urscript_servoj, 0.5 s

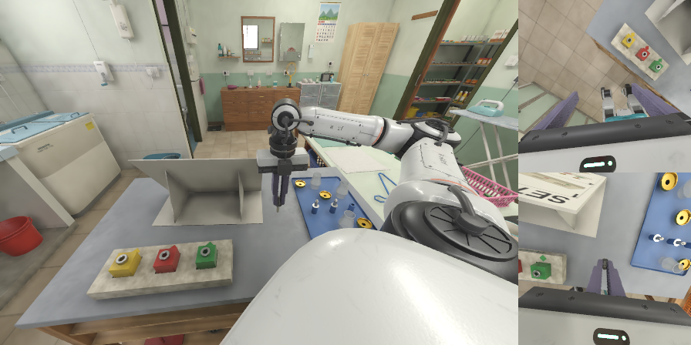R joints 89 92 -79 123 -84 99 78, 321 -414 165, 0 0 -100, -72 -70 1, 11. L joints 141 23 -111 83 -45 98 -126, 426 112 392, 0 0 -100, 0 -100 0, 128. Torso joints 369. Base. Head -52 34. Camera 125 -69 536, 51 -65 -57, -78 -62 0
servoj([1.5570, 1.6031, -1.3758, 2.1478, -1.4715, 1.7278, 1.3534]) # right
rq_move(233) # right
servoj([2.4537, 0.3954, -1.9410, 1.4440, -0.7854, 1.7084, -2.1925]) # left
rq_move(0) # left
set_torso([0.369])
set_base([0.000, 0.000, 0.0000])
set_head([-0.9009, 0.6007])

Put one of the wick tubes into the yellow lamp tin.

servoj([1.6194, 1.1962, -1.4400, 2.0489, -1.4719, 1.7167, 1.6627]) # right
rq_move(255) # right
servoj([2.4543, 0.3956, -1.9422, 1.4440, -0.7839, 1.7077, -2.1933]) # left
set_base([0.000, 0.000, 0.0002])
set_head([-0.8994, 0.6008])
